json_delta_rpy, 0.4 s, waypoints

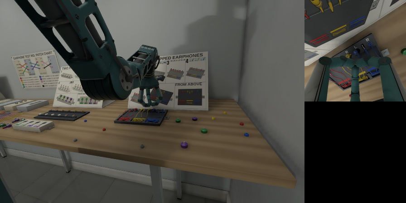R 317 433 40, 0 1 -100, -7 -100 -1, 5, tips 0 -11 136, 9 5 136, -9 5 136. Base. Camera 195 -172 255, 20 93 -30, 97 -24 -10

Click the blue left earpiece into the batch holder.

{"arm": {"position": {"x": 15.4, "y": 6.5, "z": -14.6}, "rotation": {"roll": -0.1, "pitch": 0.0, "yaw": 7.9}, "grip": 0.13, "thumb": {"thumb_x": 0.0, "thumb_y": -6.6, "thumb_z": 0.6}, "index": {"index_x": 5.7, "index_y": 3.1, "index_z": 0.6}, "middle": {"middle_x": -5.8, "middle_y": 3.2, "middle_z": 0.9}}}
